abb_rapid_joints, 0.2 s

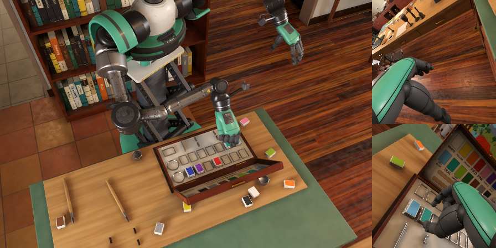R joints 71 33 -72 107 32 -100 86, 525 -95 58, 0 -3 -100, 92 -40 1, 22, tips 16 20 125, 16 70 126, 6 45 62, -11 43 55, -22 42 50. L joints 94 94 -82 128 70 -63 39, 449 342 148, 1 0 -100, -100 -1 -1, 96, tips 15 12 123, 21 -106 124, 4 -106 125, -13 -107 122, -28 -104 102. Torso joints 241. Base. Camera 903 -722 1075, -42 44 -79, 72 69 0
T_ROB_R: MoveAbsJ [70.8,32.9,-71.9,107.5,31.5,-100.2,85.9], vmax, fine, tool0;
T_ROB_R: g_MoveTo 21.7;
T_ROB_R: Set_thumb [15.8,20.4,124.6];
T_ROB_R: Set_index [15.5,69.6,125.6];
T_ROB_R: Set_middle [6.2,44.6,62.5];
T_ROB_R: Set_ring [-10.6,42.7,55.4];
T_ROB_R: Set_little [-22.3,42.3,50.5];
T_ROB_L: MoveAbsJ [93.6,94.3,-82.0,128.2,70.1,-62.9,39.2], vmax, fine, tool0;
T_ROB_L: g_MoveTo 96.0;
T_ROB_L: Set_thumb [15.1,12.0,123.1];
T_ROB_L: Set_index [21.1,-105.7,124.2];
T_ROB_L: Set_middle [4.0,-106.2,125.3];
T_ROB_L: Set_ring [-12.5,-106.9,121.6];
T_ROB_L: Set_little [-28.1,-104.4,102.2];
Set_torso [241.3];
Set_base [0.0,0.0,0.0];

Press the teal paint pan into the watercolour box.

T_ROB_R: MoveAbsJ [72.0,37.4,-68.3,112.3,35.0,-102.9,83.7], vmax, fine, tool0;
T_ROB_R: g_MoveTo 33.9;
T_ROB_R: Set_thumb [15.8,11.4,124.6];
T_ROB_R: Set_index [15.5,81.6,125.6];
T_ROB_R: Set_middle [6.2,42.6,69.5];
T_ROB_R: Set_ring [-10.5,41.7,59.4];
T_ROB_R: Set_little [-22.3,41.3,53.5];
T_ROB_L: MoveAbsJ [93.6,94.3,-82.0,128.3,70.0,-63.0,39.3], vmax, fine, tool0;
